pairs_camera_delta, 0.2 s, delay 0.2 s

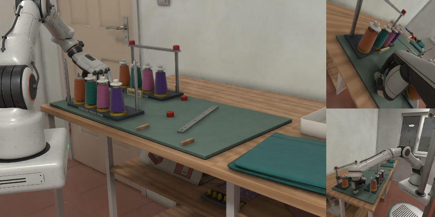R -271 -54 1845, 4 96 28, 94 7 -34, 5, tips 25 47 154, 26 85 155, 9 62 100, -14 58 89, -30 57 80. Base. Camera 466, -3 -96 -28

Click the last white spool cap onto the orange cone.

position x=+0 y=+0 z=+0 rotation rx=-0.1 ry=+0.0 rz=+0.1 grip=-5 thumb thumb_x=+1 thumb_y=+6 thumb_z=-1 index index_x=+1 index_y=-5 index_z=-1 middle middle_x=+0 middle_y=+0 middle_z=-3 ring ring_x=-1 ring_y=+1 ring_z=-3 little little_x=+1 little_y=+1 little_z=-3 | base forward=+0 left=+0 turn_left=+0.0
